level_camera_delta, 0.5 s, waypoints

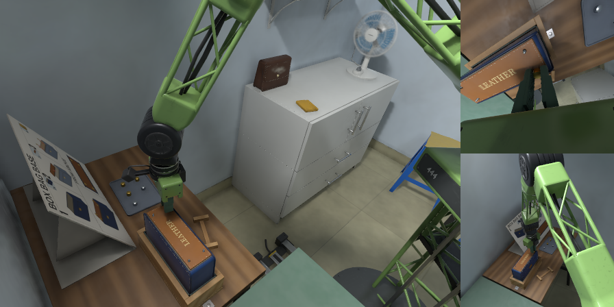R -107 583 489, 0 100 0, -46 0 89, 13. Base. Camera 730, 6 62 78, 100 -9 0

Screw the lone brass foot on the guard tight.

R501499500500529500515 B500500500
